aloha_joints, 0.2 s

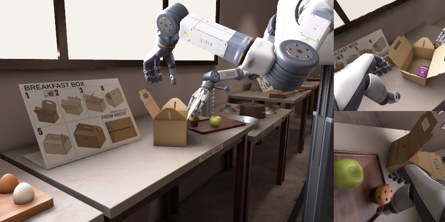R joints 13 51 -39 110 63 -44 -54, 461 -186 871, 36 -2 -93, 17 98 5, 79, tips 15 2 126, 21 96 126, 4 97 125, -12 96 121, -28 96 106. L joints 39 45 -19 90 86 -82 -15, 566 261 1082, -16 -31 -94, -75 65 -9, 59, tips 15 -10 125, 21 -84 126, 4 -84 125, -12 -85 122, -27 -87 109. Torso joints 808. Base. Camera 457 1116 1138, 12 -97 -19, -99 -12 0
[0.677, 0.784, -0.332, 1.572, 1.496, -1.427, -0.269, 0.62, 0.015, -0.010, 0.125, 0.021, -0.084, 0.126, 0.004, -0.084, 0.125, -0.012, -0.085, 0.122, -0.027, -0.087, 0.109, 0.224, 0.889, -0.688, 1.918, 1.099, -0.760, -0.948, 0.82, 0.015, 0.002, 0.126, 0.021, 0.096, 0.126, 0.004, 0.097, 0.125, -0.012, 0.096, 0.121, -0.028, 0.096, 0.106, 0.808, 0.000, 0.000, 0.000]

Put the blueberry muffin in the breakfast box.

[0.676, 0.784, -0.332, 1.573, 1.496, -1.427, -0.269, 0.62, 0.015, -0.010, 0.125, 0.021, -0.084, 0.126, 0.004, -0.084, 0.125, -0.012, -0.085, 0.122, -0.027, -0.087, 0.109, 0.232, 0.857, -0.708, 1.852, 1.113, -0.733, -1.000, 0.81, 0.015, 0.003, 0.125, 0.021, 0.094, 0.126, 0.004, 0.094, 0.125, -0.012, 0.095, 0.121, -0.028, 0.096, 0.106, 0.808, 0.000, 0.000, 0.000]
